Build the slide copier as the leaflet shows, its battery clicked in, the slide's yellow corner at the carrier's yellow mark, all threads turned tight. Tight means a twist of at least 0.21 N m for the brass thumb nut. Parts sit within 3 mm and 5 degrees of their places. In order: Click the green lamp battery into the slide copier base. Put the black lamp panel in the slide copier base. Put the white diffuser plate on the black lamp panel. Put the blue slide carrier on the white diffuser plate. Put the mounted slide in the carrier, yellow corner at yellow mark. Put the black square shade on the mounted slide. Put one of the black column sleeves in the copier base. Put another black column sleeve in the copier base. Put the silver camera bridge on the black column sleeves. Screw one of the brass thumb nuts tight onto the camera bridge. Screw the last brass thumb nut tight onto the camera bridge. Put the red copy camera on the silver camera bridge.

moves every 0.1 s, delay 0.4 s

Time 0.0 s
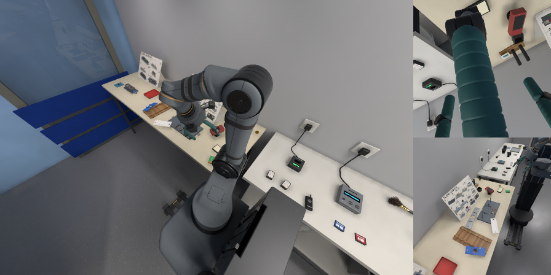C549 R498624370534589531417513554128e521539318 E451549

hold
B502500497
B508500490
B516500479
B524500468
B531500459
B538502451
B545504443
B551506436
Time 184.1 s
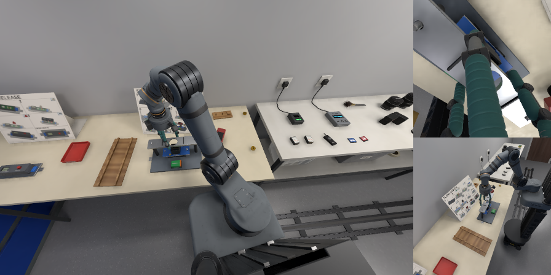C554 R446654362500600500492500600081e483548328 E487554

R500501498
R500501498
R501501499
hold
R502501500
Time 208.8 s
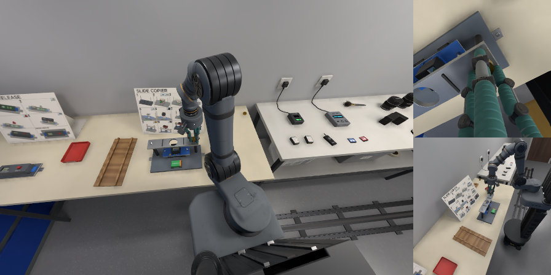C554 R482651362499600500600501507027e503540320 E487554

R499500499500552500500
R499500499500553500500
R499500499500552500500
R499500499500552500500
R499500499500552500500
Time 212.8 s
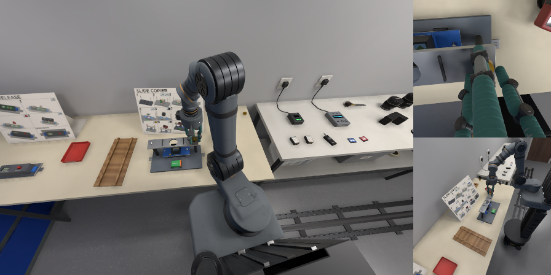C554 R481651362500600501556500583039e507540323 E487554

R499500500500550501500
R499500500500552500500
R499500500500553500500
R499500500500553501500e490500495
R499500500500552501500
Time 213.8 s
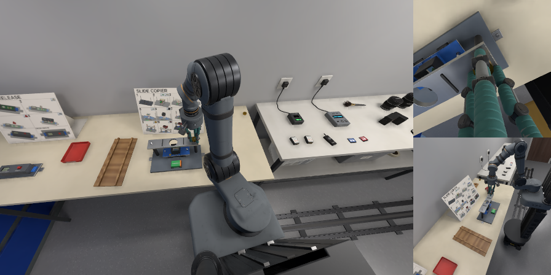C554 R482651362499600500600501510027e502540320 E487554

R499500500500552500500
R499500500500552500500
R499500500500552500500
R499500500500552500500
R499500500500552500500
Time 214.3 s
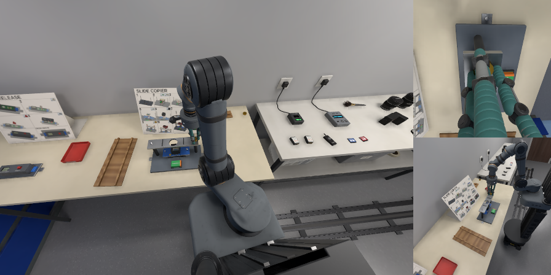C554 R482651362499600500561501421027e499541318 E487554

R499500500500552500500
R499500500500552500500
R499500500500552500500
R499500500500552500500
R499500500500549500500
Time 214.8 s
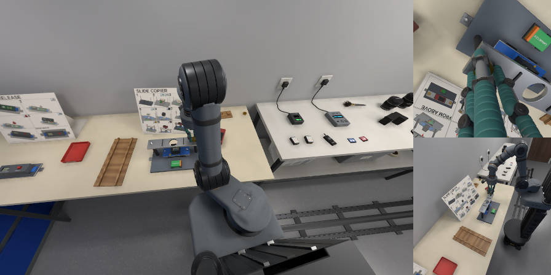C554 R482651362499600500466500406027e495541317 E487554

R499500500500530500500
R499500500500510500500
hold
hold
R499500500500495500511
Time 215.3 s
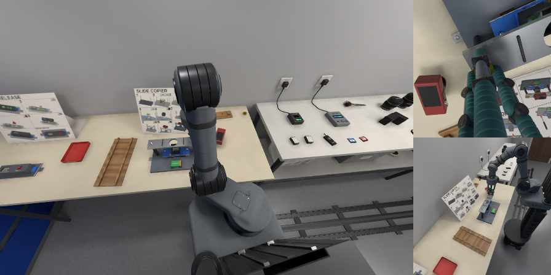C554 R482651362499600501404499472027e493542316 E487554

R499500500500489500500
R499500500500472500500
R500500500500456500500
R501500500500450500500
R501500500500449500500
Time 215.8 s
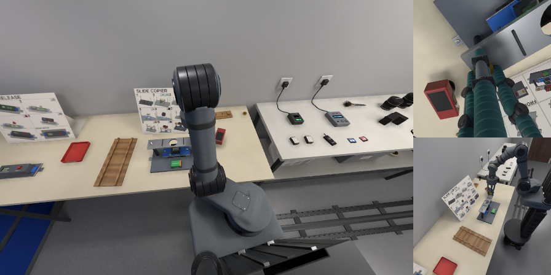C554 R481651362499600501404499471030e493542316 E487554

R500501500500449500500
R500501500500449500500
R500500500500449500500
R500499500500449500500
R500500500499448500500
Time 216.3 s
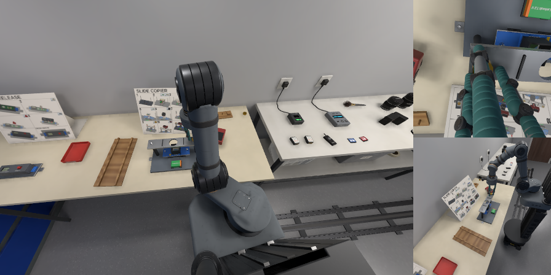C554 R481651362499600501459500409039e496541317 E487554

R501500500499449500500
R501500500500449500500
R500500500500449501500
R500500500499449500500
R500500501500449500500
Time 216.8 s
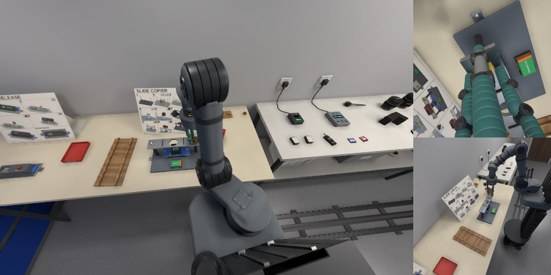C554 R481651362500600500554500416039e498541319 E487554

R500500501500449500500
R500500500499449500500
R501500499499449500500
R500500500500449500500
R500500500500449500500
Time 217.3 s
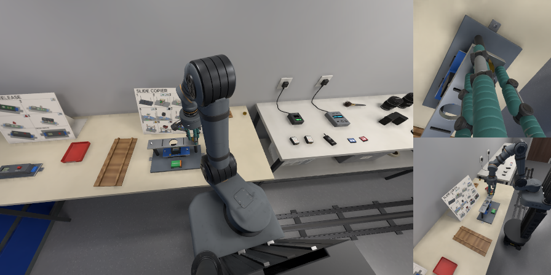C554 R481651362500600501600500498039e502540320 E487554

R500500500499449500484
R500500500499449500500
R500500501500456500500
R500500500500493501500
R500500500500533501500
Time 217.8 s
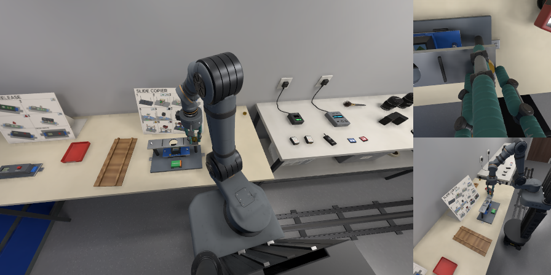C554 R481651362500600501556499583039e506540322 E487554

R500500500500550500500
R500500500500553500500
R500500500500552500500
R500500500500552500500
R500500500500552500500
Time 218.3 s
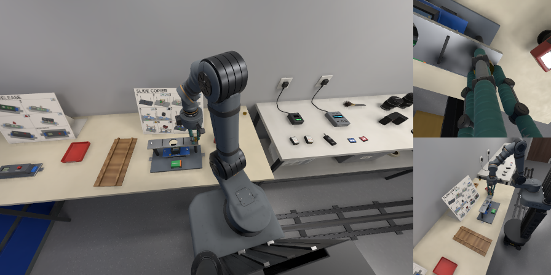C554 R481651362499600501546499589028e506540322 E487554

R500500500500552500500
R499500499500552500500
R499500499500552501500
R499500499500552501500
R499500499500552500500
